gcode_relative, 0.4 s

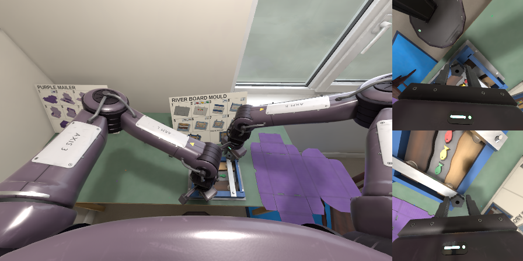R 436 -170 83, 0 0 -100, 82 58 0, 40. L 270 -26 84, 0 0 -100, 80 59 0, 40. Base. Head 0 52. Camera 131 -2 694, 61 0 -79, 0 -100 0

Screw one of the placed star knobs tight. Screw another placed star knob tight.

T1 G91 G1 X-0.1 Y-0.1 Z0.1 A0.1 B-0.1 C7.0 S17.6
T2 G91 G1 X0.1 Y0.0 Z0.2 A0.0 B0.0 C6.9 S17.8
